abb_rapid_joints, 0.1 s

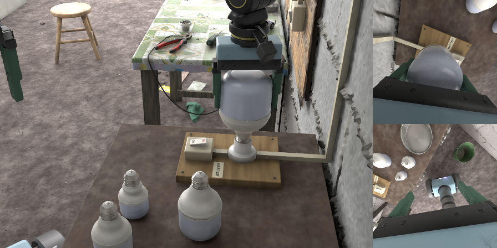R joints 106 4 -87 81 -75 96 -102, 419 51 287, 0 0 -100, 0 -100 0, 110. L joints -42 132 4 83 133 -55 139, 442 513 146, 0 1 -100, -62 -79 -1, 95. Torso joints 248. Camera 977 -31 554, -68 51 -52, 61 79 -2
T_ROB_R: MoveAbsJ [105.9,4.1,-87.3,81.2,-74.8,96.0,-101.7], vmax, fine, tool0;
T_ROB_R: g_MoveTo 110.0;
T_ROB_L: MoveAbsJ [-42.1,131.8,3.9,83.4,133.0,-55.1,139.2], vmax, fine, tool0;
T_ROB_L: g_MoveTo 95.1;
Set_torso [247.8];

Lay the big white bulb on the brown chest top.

T_ROB_L: MoveAbsJ [-41.9,131.8,4.0,83.3,133.0,-55.5,139.1], vmax, fine, tool0;
T_ROB_L: g_MoveTo 91.2;
